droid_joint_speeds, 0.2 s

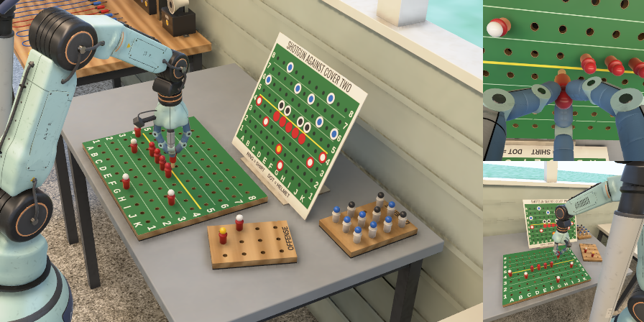R joints -40 9 108 -6 53 -39, 327 283 131, 0 5 -100, 15 99 5, 9, tips 0 -11 145, 11 5 145, -12 7 146. Torso joints 162. Base. Camera 190 -1247 1092, 17 82 -55, 98 -20 1

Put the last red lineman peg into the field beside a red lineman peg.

[0.02, 0.05, 0.18, 0.00, -0.32, -0.01, 0.86, 0.000, 0.000, 0.000, 0.000, 0.000, 0.000, 0.000, 0.000, 0.000, 0.000, 0.000, 0.000, 0.00]
